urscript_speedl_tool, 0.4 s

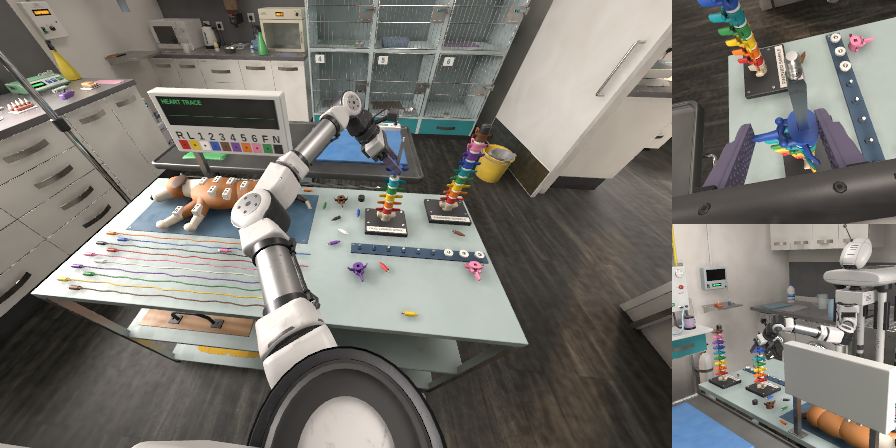R 183 370 605, 71 70 -6, -8 -1 -100, 60. Base. Camera 607, 0 72 69, 100 0 0

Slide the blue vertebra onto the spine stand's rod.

speedl(in_tool([-0.020, -0.001, 0.020, 0.00, 0.00, 0.00]), a=5)
rq_move(140)
set_base([0.000, 0.000, 0.000])
